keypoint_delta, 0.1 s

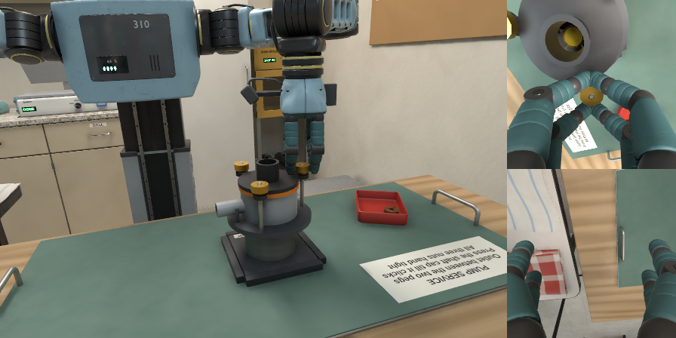R -459 79 423, 0 100 0, 99 0 17, 112, tips 19 -66 131, 19 66 131, -19 66 131, -19 -66 131. L 70 166 492, 0 100 0, 4 0 100, 0, tips 19 3 130, 19 -6 131, -19 -5 131, -19 4 131. Base. Camera 322, -1 33 94, 100 4 0

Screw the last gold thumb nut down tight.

R500500500 L500499500504500499495500501t500495496i500513491m500513491r500488491 B500500500
